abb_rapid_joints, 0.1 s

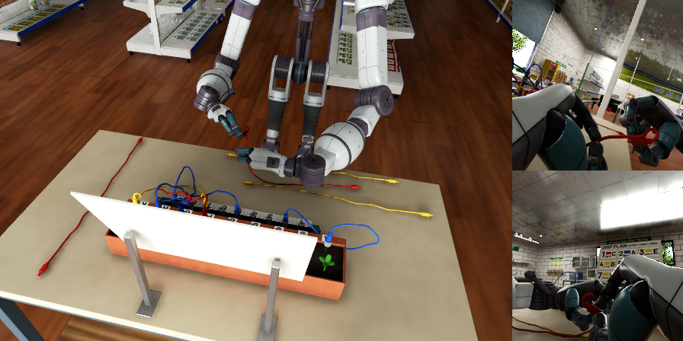R joints 2 17 0 113 84 -34 -33, 593 -130 101, 43 72 -55, 74 7 67, 0, tips 24 45 132, 27 70 135, 9 56 78. L joints 45 15 -40 67 120 -65 -38, 644 -117 78, -52 -75 -41, -61 66 -44, 0, tips 25 -45 133, 28 -66 135, 9 -56 79. Torso joints 552. Base. Camera 1589 101 861, -74 -13 -66, -21 98 4
T_ROB_R: MoveAbsJ [2.4,17.4,-0.4,112.6,83.5,-34.1,-32.5], vmax, fine, tool0;
T_ROB_R: g_MoveTo 0.0;
T_ROB_R: Set_thumb [24.0,44.5,132.2];
T_ROB_R: Set_index [27.1,70.4,135.1];
T_ROB_R: Set_middle [8.8,56.1,78.5];
T_ROB_L: MoveAbsJ [45.1,15.4,-40.4,66.7,119.6,-64.6,-38.0], vmax, fine, tool0;
T_ROB_L: g_MoveTo 0.0;
T_ROB_L: Set_thumb [24.7,-45.4,133.4];
T_ROB_L: Set_index [28.4,-65.5,135.4];
T_ROB_L: Set_middle [8.7,-55.9,78.6];
Set_torso [551.9];
Set_base [0.0,0.0,0.0];

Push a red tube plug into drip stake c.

T_ROB_R: MoveAbsJ [2.0,19.1,-0.2,115.1,73.4,-35.0,-22.0], vmax, fine, tool0;
T_ROB_R: Set_thumb [26.2,56.3,126.9];
T_ROB_R: Set_index [29.2,58.3,128.3];
T_ROB_R: Set_middle [8.9,56.3,78.3];
T_ROB_L: MoveAbsJ [43.6,17.9,-41.4,72.2,116.1,-58.0,-32.6], vmax, fine, tool0;
T_ROB_L: Set_thumb [25.1,-55.1,128.9];
T_ROB_L: Set_index [29.5,-56.6,130.1];
T_ROB_L: Set_middle [8.7,-56.1,78.4];
Set_base [0.1,-0.1,0.0];
